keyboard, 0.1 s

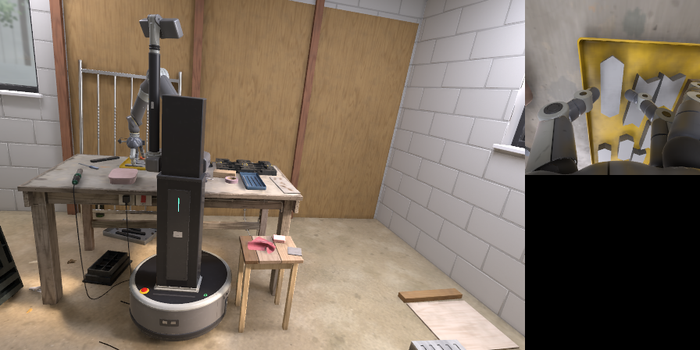R -807 559 1923, 0 100 0, -17 0 98, 43, tips 0 -35 176, 30 124 158, 0 32 178, -30 124 157. Base. Camera 600, 3 28 96, 99 -11 0

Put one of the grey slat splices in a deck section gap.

> f1 z2
